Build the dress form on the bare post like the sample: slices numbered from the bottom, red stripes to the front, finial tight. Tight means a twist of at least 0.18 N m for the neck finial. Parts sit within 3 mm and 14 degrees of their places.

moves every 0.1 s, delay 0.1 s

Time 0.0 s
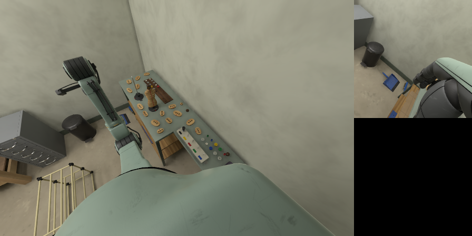C554 R393616362500600500436500577115t519487648i527625649m505626650r484626645e445629303 E460554

hold
Rm500498500
Ri497500500m500477498r500488501
Ri495500500m501448482r500451492
Ri493500499m502436455r502430465
Rm502455450r503442438
Rm502481465r503474446
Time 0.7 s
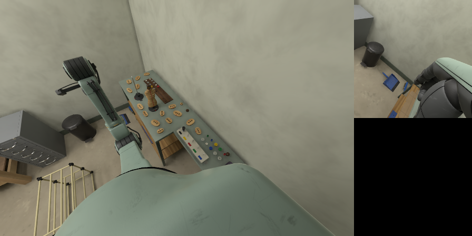C554 R393616362500600500436500577086t519487647i521622649m506562617r484562623e446629303 E460554

Rm501496487r501495471
Rm500499493
Ri500501500m500500494
R503504503500502501500t500503501i500497500
R507511508499506501500t500507501i500493500
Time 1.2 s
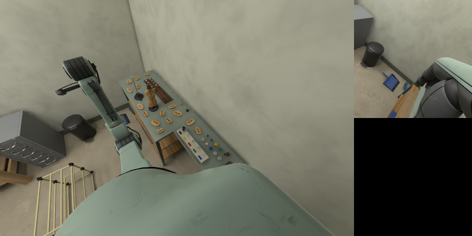C554 R393616363500600500436500577080t520487648i520621650m508553590r487548580e446629303 E460554

R517519512498510502500t500510501i500491500
R529525514498514503500t500511500i500491500
R539528515499517503500t500510500i500490500
R544529515499519502500t500510500i500490498
R545529515499520502500t500510500i500495500
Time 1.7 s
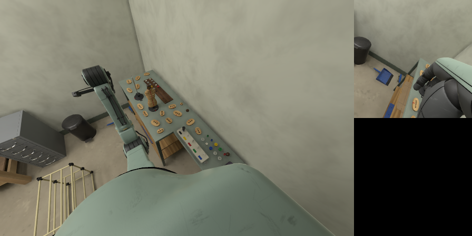C554 R407628370495600498457500590057t520502649i520605650m508553589r487548580e457639300 E460554

R545530515500520501500t500507499i500496497
R545530515500520501500t500504500
R545530516500520501500t500502497
R545530515500520501500t500504500i500498500r500500499
R545531515500520501500t500506501i500494500m500500497r500500497
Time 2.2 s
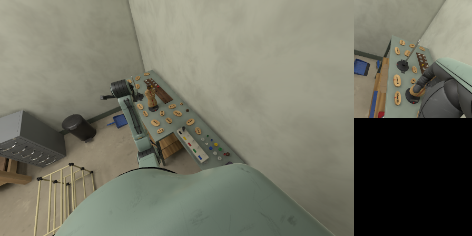C554 R432645379491600499494500600045t520512647i520599647m508553589r487548580e470649293 E460554

R542529514500519501500t500500499i500501500m500500501r500501500
R538527513501518501500m500500501r500500501
R531522510501514501500t499497498
R521515506501510500500t497499499
R511508503500506500500
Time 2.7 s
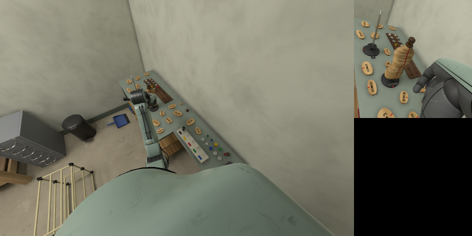C554 R452659386488599503525500597044t519513646i520600647m508553589r487548580e478654288 E460554

R503502501
hold
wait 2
R500500500
B500500504
B500500513
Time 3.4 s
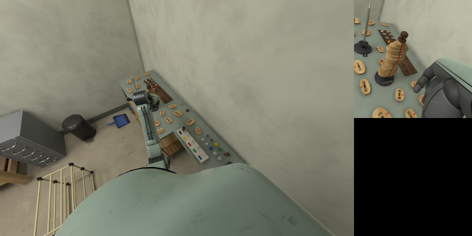C554 R454660386488599503528500596044t517513646i520600647m508553589r487548580e478654287 E460554

B500500525
R498500500 B500500537
B500500547
B500500554
R499499499 B500500558
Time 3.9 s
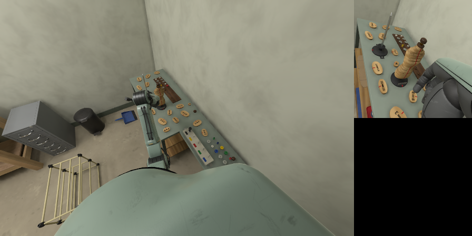C554 R454660386488599503528500596044t517513646i520600647m508553589r487548580e476654287 E460554

B500500559
B500500557
B500500553
B500500546
B500500536
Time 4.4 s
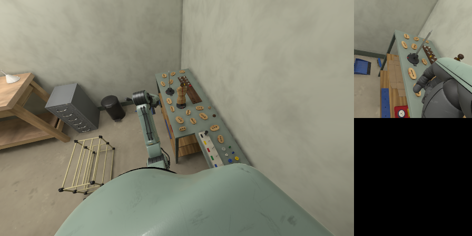C554 R454660386488599503528500596044t517513646i520600647m508553589r487548580e477654287 E460554

R501500500 B500500524
B500500511
R502500501 B502500502
R502500501500500500500 B508500499
B515500499
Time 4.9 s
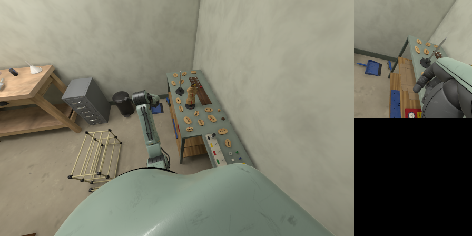C554 R454660386488599503528500596044t517513646i520600647m508553589r487548580e477654289 E460554

B522500499
B528500499
B535500499
B540500499
B545500499
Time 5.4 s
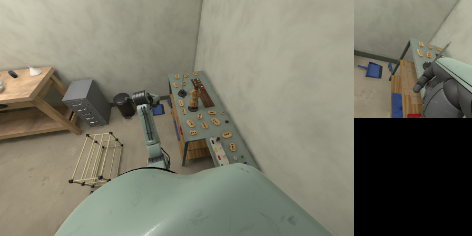C554 R454660386488599503528500596044t517513646i520600647m508553589r487548580e476654290 E460554

B550500499
B555500499
B558500499
B560500499
B562500499
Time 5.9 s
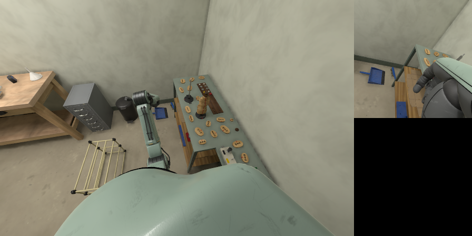C554 R454660386488599503528500596044t517513646i520600647m508553589r487548580e476654290 E460554

B563500499
B563500499
B563500499
B562500499
B560500499
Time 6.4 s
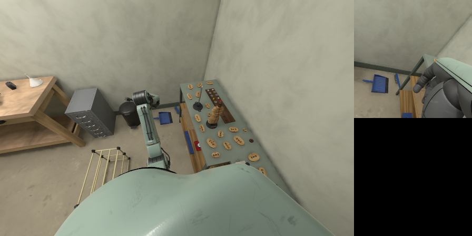C554 R454660386488599503528500596044t517513646i520600647m508553589r487548580e476654290 E460554

B557500499
B553500499
B549500499
B544500499
B539500499
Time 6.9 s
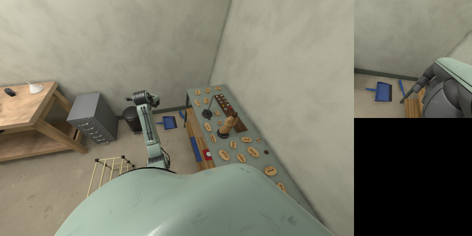C554 R454660386488599503528500596044t517513646i520600647m508553589r487548580e477654289 E460554

B533500499
B527500500
B520500500
B513500500
B506500500
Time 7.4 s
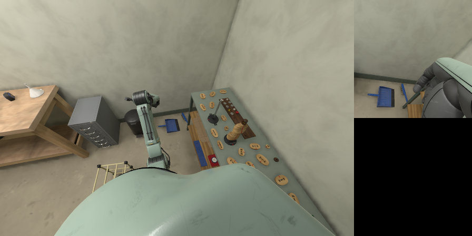C554 R454660386488599503528500596044t517513646i520600647m508553589r487548580e478654288 E460554

B502500496
B500500488
B499500476
R501500501 B500500466
B500500456
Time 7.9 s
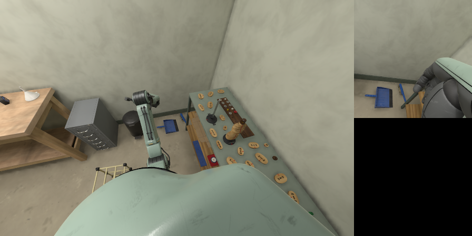C554 R454660386488599503528500596044t517513646i520600647m508553589r487548580e479654288 E460554

B500500449
R501500500 B500500443
B500500440
R501500500 B500500438
B500500439
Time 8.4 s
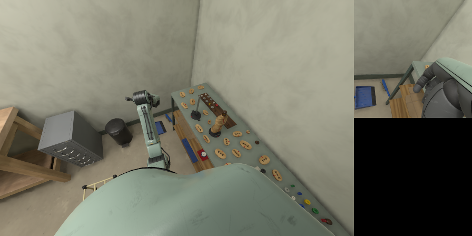C554 R454660386488599503528500596044t517513646i520600647m508553589r487548580e480654288 E460554

B500500442
B500500447
B500500454
R499500499 B500500462
B500500472
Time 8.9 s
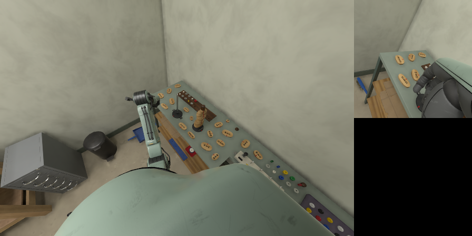C554 R455660386488599503528500596044t517513646i520600647m508553589r487548580e479654288 E460554

B500500483
R498500500 B501500494
B507500499
B517500501
B528500500
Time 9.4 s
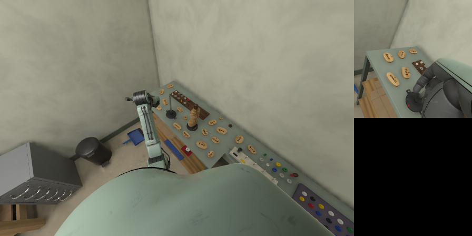C554 R454660387488599503528500596044t517513646i520600647m508553589r487548580e476654290 E460554

B537500500
R498502502 B545500499
B551500499
B556500499
B557500500
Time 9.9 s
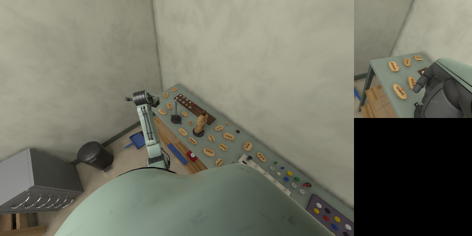C554 R454660386488599503528500596044t517513646i520600647m508553589r487548580e476654290 E460554

B556500499
B553500499
B549500499
B542500500
B532500500
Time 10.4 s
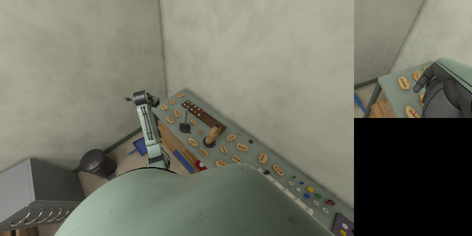C554 R454660386488599503528500596044t517513646i520600647m508553589r487548580e477654289 E460554

B522500500
B511500500
hold
hold
hold
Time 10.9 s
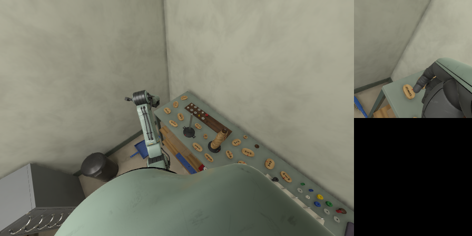C554 R454660386488599503528500596044t517513646i520600647m508553589r487548580e478654287 E460554

hold
hold
hold
hold
hold
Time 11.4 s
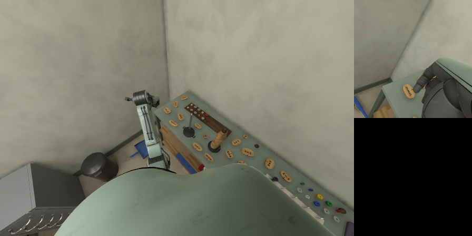C554 R454660386488599503528500596044t517513646i520600647m508553589r487548580e478654287 E460554

hold
R501501501500501500500
R508507503500504500500
R516514506500508501500
R527523510501514502500
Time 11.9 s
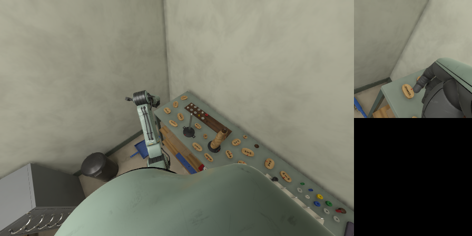C554 R456662387488599504533500595044t517513646i520600647m508553589r487548580e479654287 E460554

R536530514501519502500
R542534516502522502500
R543536518502523502500
R544537517502523502500
R544536517503523502500
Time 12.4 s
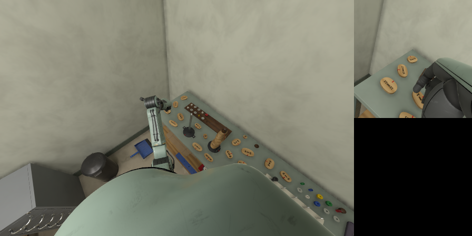C554 R477680396486598510565501576044t517513646i520600647m508553589r487548580e484655286 E460554

R543536518503524501500
R542536518503523501500
R541534517503522501500
R537531515503520500500
R527523511502515499500
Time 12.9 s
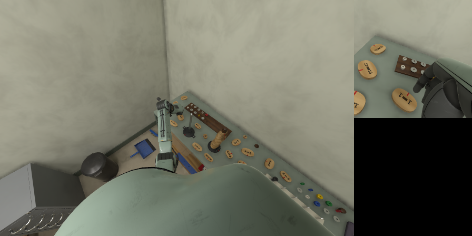C554 R500699406489597520591501542044t517513646i520600647m508553589r487548580e489651293 E460554

R518514507501509499500
R509506503501505500500
hold
hold
R500510500
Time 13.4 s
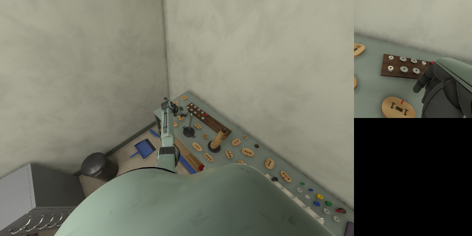C554 R507704409492597523595501530044t517513646i520600647m508553589r487548580e489650297 E460554

R500519501500499499500
R501521501
R500517501
R500510500
R500503500
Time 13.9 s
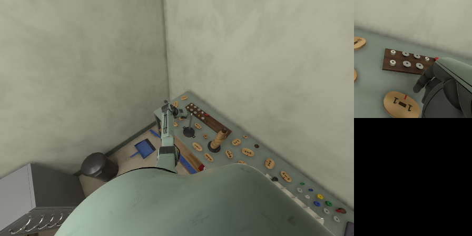C554 R507713409493597522595500531044t517513646i520600647m508553589r487548580e489649297 E460554

hold
hold
R501504504t502501497i499497495
R501508507t503503499i500498500
R501511508t502504501i500495499m500500498r500500498
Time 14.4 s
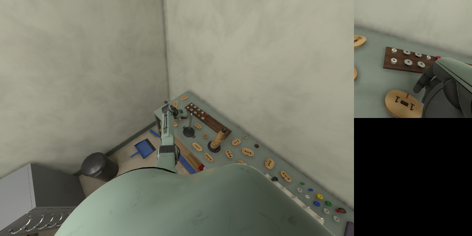C554 R508715411493597523595500531041t519514644i519597644m508553589r487548580e489647300 E460554

R501512506t501501497i500499497m500499500r500501500
R501511502t500502498i500499499m500499500r500501500
R501509498t500504497i500497500m500500498r500500498
R501507497t499499500i500501500m500501500r500499500
R501507498500501500500t499502499i500498498m500501500r500500499
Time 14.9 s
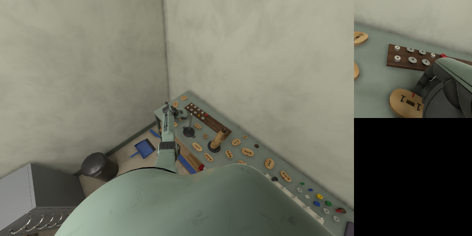C554 R508719413492597523595500531036t522517642i520594644m508552588r487548578e490646303 E460554

Rt499505499i501496498m500500497r500500497
R501506499t499506500
Rt499499497i500502497m500500502r500500502
R501508499t500502492i501501492m500500504
R501509500t501506488i502497489
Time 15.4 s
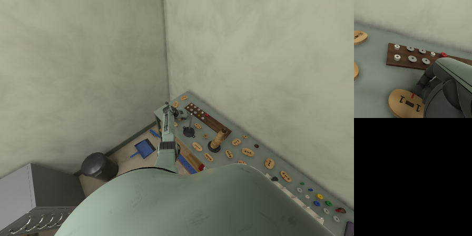C554 R508720413491597523595501531036t521517638i521592638m508553589r487549579e490645303 E460554

R501509501t501510491i502493492
R500507501t500503499i500501501
R500504500t498500504i499499503m500500499r500500499
R500504499t499501504i500496502m500500496r500500496
Rt499503502i501494499
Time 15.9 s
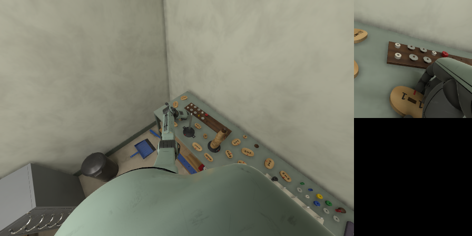C554 R508722414492597524595500531030t522522633i521591634m508553588r487549578e489644305 E460554

Rt499504499i501493497m500500496r500500496
R500506499m500500496r500500497
R500505499m500500496r500500497
R500502499i501495499m500500496r500501497
R500499498
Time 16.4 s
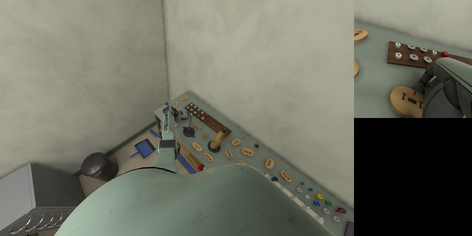C554 R508722413492597523595501531030t522522632i521590633m508553581r487549572e490644304 E460554

R500497498m500500496r500501497
R499495499
R499494500t501505500m500501497r500501497
R500494500
hold
